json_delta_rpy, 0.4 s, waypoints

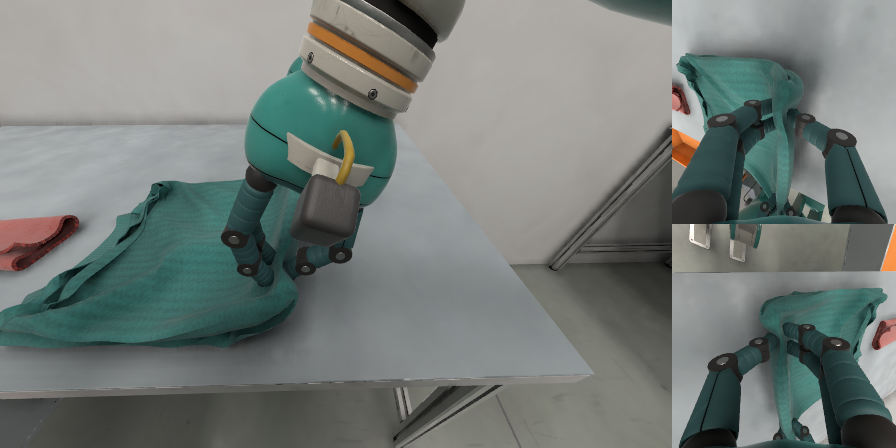R 299 114 236, -15 39 -91, -31 86 41, 2, tips 0 -13 145, 12 6 147, -12 7 147. L 483 181 235, -14 37 -92, 32 -86 -40, 4, tips 0 9 145, 12 -13 147, -12 -11 147. Base. Head 17 40. Camera 189 25 392, 73 23 -64, 29 -96 0

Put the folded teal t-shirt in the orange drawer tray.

{"right": {"position": {"x": -5.7, "y": 12.3, "z": 18.5}, "rotation": {"roll": -1.9, "pitch": -0.6, "yaw": 0.0}, "grip": 0.00, "thumb": {"thumb_x": 0.0, "thumb_y": 27.1, "thumb_z": -15.4}, "index": {"index_x": 0.0, "index_y": -21.6, "index_z": -11.7}, "middle": {"middle_x": 0.0, "middle_y": -22.9, "middle_z": -11.9}}, "left": {"position": {"x": -4.3, "y": 11.8, "z": 19.1}, "rotation": {"roll": -1.9, "pitch": -0.6, "yaw": 0.0}, "grip": 0.00, "thumb": {"thumb_x": 0.0, "thumb_y": -24.9, "thumb_z": -15.2}, "index": {"index_x": 0.0, "index_y": 21.6, "index_z": -10.1}, "middle": {"middle_x": 0.0, "middle_y": 22.7, "middle_z": -10.9}}, "head": {"pan": 0.0, "tilt": -0.1}}
